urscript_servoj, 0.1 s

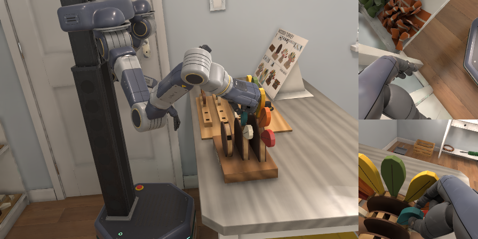R joints 53 53 -10 72 59 -104 -18, 506 -428 960, 2 48 -88, 99 10 7, 4, tips 15 33 124, 16 58 126, 6 45 63, -10 43 56, -22 41 51. L joints -5 -44 36 94 38 -50 -44, 92 359 563, -42 0 -91, -91 0 42, 96, tips 15 12 123, 21 -106 124, 4 -106 125, -13 -107 122, -28 -104 102. Torso joints 520. Base. Camera 469 -1275 1310, -17 90 -40, 99 13 -11
servoj([0.9297, 0.9199, -0.1674, 1.2583, 1.0262, -1.8142, -0.3140]) # right
rq_move(244) # right
set_thumb([0.015, 0.033, 0.124]) # right
set_index([0.016, 0.058, 0.126]) # right
set_middle([0.006, 0.045, 0.063]) # right
set_ring([-0.010, 0.043, 0.056]) # right
set_little([-0.022, 0.041, 0.051]) # right
servoj([-0.0863, -0.7699, 0.6289, 1.6417, 0.6655, -0.8737, -0.7628]) # left
rq_move(0) # left
set_thumb([0.015, 0.012, 0.123]) # left
set_index([0.021, -0.106, 0.124]) # left
set_middle([0.004, -0.106, 0.125]) # left
set_ring([-0.013, -0.107, 0.122]) # left
set_little([-0.028, -0.104, 0.102]) # left
set_torso([0.520])
set_base([0.000, 0.000, 0.0000])

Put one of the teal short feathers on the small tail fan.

servoj([0.9307, 0.9360, -0.1642, 1.2478, 1.0287, -1.8201, -0.3122]) # right
rq_move(227) # right
set_thumb([0.015, 0.028, 0.124]) # right
set_index([0.015, 0.064, 0.126]) # right
set_middle([0.006, 0.045, 0.064]) # right
set_ring([-0.010, 0.042, 0.057]) # right
set_little([-0.021, 0.041, 0.051]) # right
set_base([0.000, 0.000, 0.0004])
